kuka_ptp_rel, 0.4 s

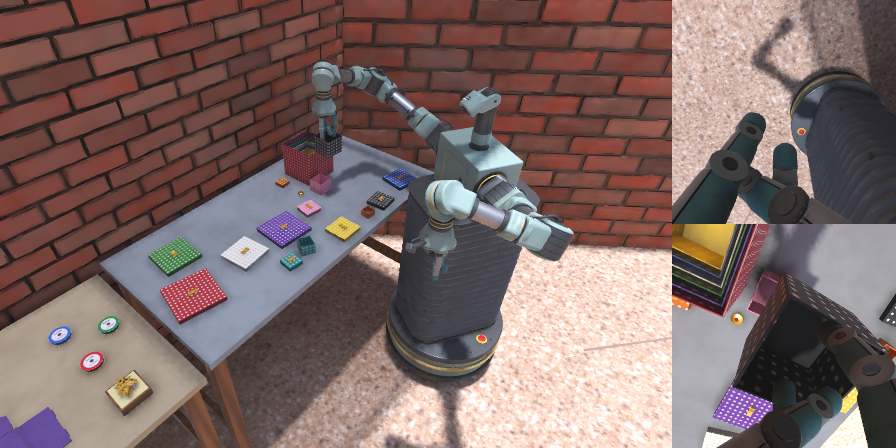R joints 131 53 -109 82 -119 137 38, 479 -388 1091, 0 1 -100, -49 87 1, 50, tips 0 34 130, 32 17 156, -24 14 156. L joints 143 64 -117 97 -119 139 -68, 402 422 1085, 0 0 -100, 69 -72 0, 32, tips 0 -34 130, 16 -14 157, -15 -7 155. Torso joints 258. Base. Camera 887 1141 1936, -22 -73 -64, -96 29 -1

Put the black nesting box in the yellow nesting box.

R: PTP_REL {A1 0.79, A2 -6.88, A3 -11.34, A4 -27.84, A5 -0.46, A6 1.78, A7 -28.32}
R: GRIP(72.5)
L: GRIP(32.4)
